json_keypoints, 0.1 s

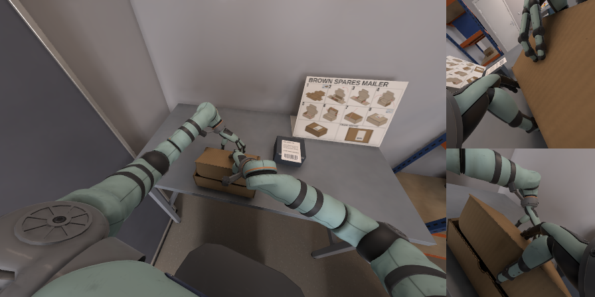R 416 134 107, 5 31 -95, 90 40 18, 81, tips 17 -8 104, 18 87 105, 4 89 104. L 527 174 56, -23 -13 -97, -15 98 -10, 76, tips 16 3 104, 19 -86 105, 4 -86 105. Base. Head 22 43. Camera 121 32 569, 60 28 -75, 38 -93 -4
{"right": {"points": [410.4, 96.7, 220.8, 370.9, 114.2, 98.1, 461.2, 154.7, 115.9], "thumb": [16.5, -8.2, 104.1], "index": [17.9, 87.4, 104.8], "middle": [4.2, 89.5, 103.9]}, "left": {"points": [553.5, 190.2, 171.7, 519.4, 221.6, 51.0, 533.6, 126.9, 60.7], "thumb": [15.6, 3.3, 103.9], "index": [19.4, -85.6, 105.2], "middle": [3.5, -85.7, 105.3]}, "base": [0.0, 0.0, 0.000], "head": [0.387, 0.751]}

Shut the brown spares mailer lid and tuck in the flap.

{"right": {"points": [414.2, 98.1, 214.1, 371.4, 114.0, 94.5, 451.9, 151.6, 104.1], "thumb": [13.2, -3.0, 105.0], "index": [17.3, 82.9, 106.4], "middle": [3.4, 83.7, 105.4]}, "left": {"points": [552.4, 189.8, 170.5, 518.8, 220.9, 49.9, 531.0, 127.4, 59.6], "thumb": [16.8, 2.4, 104.8], "index": [26.8, -83.6, 105.4], "middle": [3.6, -85.3, 105.2]}, "base": [-0.1, 0.0, 0.000]}
